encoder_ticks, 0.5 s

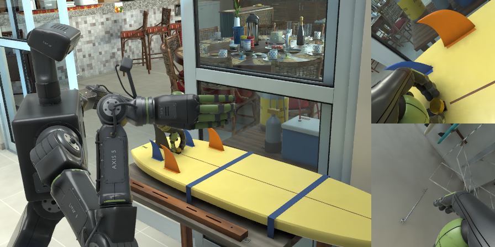R joints 36 59 23 142 48 -90 114, 409 -334 1355, 85 51 -13, 52 -85 11, 96, tips 15 -12 123, 21 106 124, 4 106 125, -13 107 122, -28 104 102. L joints 56 73 -80 70 55 -39 58, 490 610 844, 0 -1 -100, -77 -64 0, 29, tips 15 -25 124, 24 -69 125, 6 -69 125, -10 -41 65, -21 -40 59. Torso joints 463. Base. Camera 170 -1235 1630, 18 93 -33, 98 -21 -5
2460,2714,2314,3665,2594,1023,3347,96,15,-12,123,21,106,124,4,106,125,-13,107,122,-28,104,102,2689,2880,1135,2841,2678,1605,2704,29,15,-25,124,24,-69,125,6,-69,125,-10,-41,65,-21,-40,59,463,0,0,2048

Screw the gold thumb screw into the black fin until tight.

2460,2714,2315,3665,2595,1022,3347,96,15,-12,123,21,106,124,4,106,125,-13,107,122,-28,104,102,2724,2700,1208,2687,2553,1167,3218,30,15,-24,124,24,-69,125,6,-70,125,-10,-41,65,-21,-40,59,463,0,0,2048
